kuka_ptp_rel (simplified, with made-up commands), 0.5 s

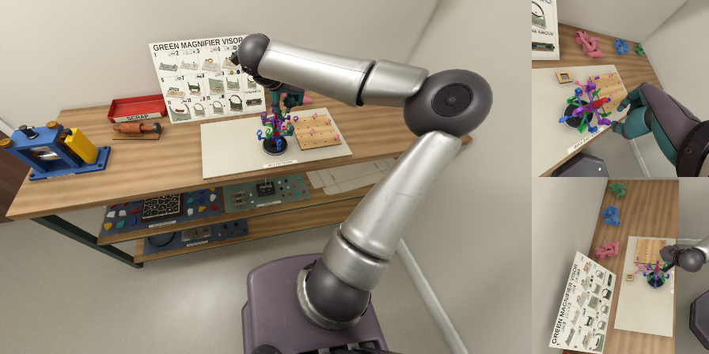R joints 40 42 84 90 -77 94 95, 553 15 207, -8 -5 -100, 64 -77 -1, 11, tips 15 28 125, 15 66 126, 6 43 73, -10 41 65, -21 39 59. Torso joints 627. Base. Camera 14 144 642, 57 -8 -82, -13 -99 0

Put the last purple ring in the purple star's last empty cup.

PTP_REL {A1 8.14, A2 7.47, A3 3.68, A4 -0.01, A5 -6.15, A6 -13.89, A7 -20.65}
GRIP(10.8)
